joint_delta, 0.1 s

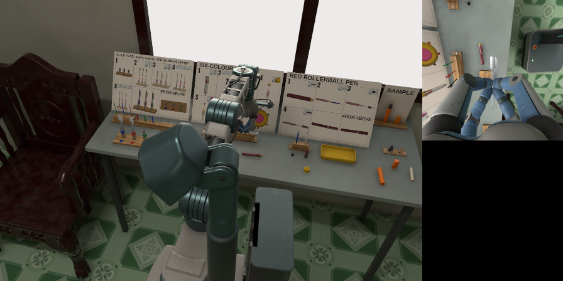R joints 98 3 43 59 1 78 -143, -53 -649 199, 0 0 -100, 75 67 0, 5, tips 0 -12 156, 12 0 155, 0 12 156, -12 0 156. Torso joints 585. Base. Camera -93 501 1181, 11 -73 -68, -99 -15 -1

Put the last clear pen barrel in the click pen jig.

R501501501499496501503495t500511494i483500490m500482490r518500489 B513500502
